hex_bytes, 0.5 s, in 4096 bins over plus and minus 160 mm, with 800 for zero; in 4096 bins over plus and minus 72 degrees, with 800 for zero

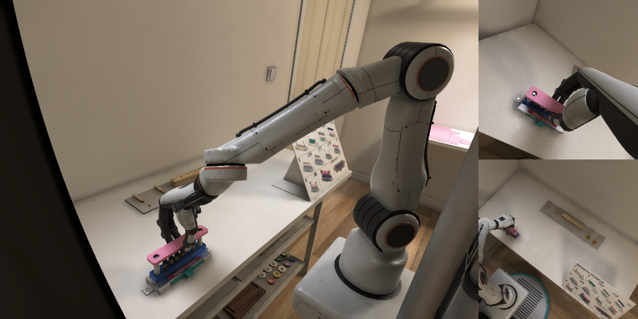R -122 507 590, 1 100 -1, -76 2 65, 31, tips 21 41 177, 34 93 178, 9 93 178, -14 61 79, -31 59 72. Base. Camera 1406, 3 41 91, 100 -7 0

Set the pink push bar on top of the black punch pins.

7FD83585E8D87FD7FEE25800800800800800800800800800800800800800800800800800800
